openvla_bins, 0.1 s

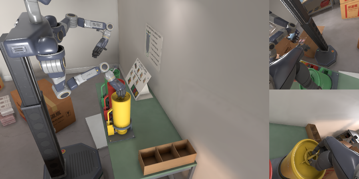R -97 45 1319, 1 83 56, 89 25 -39, 6, tips 14 31 124, 15 62 126, 6 43 74, -10 40 66, -21 39 60. L -294 -302 1581, -8 79 61, 51 -49 70, 96, tips 15 36 106, 21 -130 107, 4 -131 108, -13 -131 105, -31 -125 84. Base. Camera 1779, 2 -82 -57

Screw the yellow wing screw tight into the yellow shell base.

129 128 128 126 165 153 17 128 128 128 128 128 128 128 128 128 128 128 128 128 128 128 128 128 128 128 128 128 255 128 128 128 128 128 128 128 128 128 128 128 128 128 128 128 128 128 128
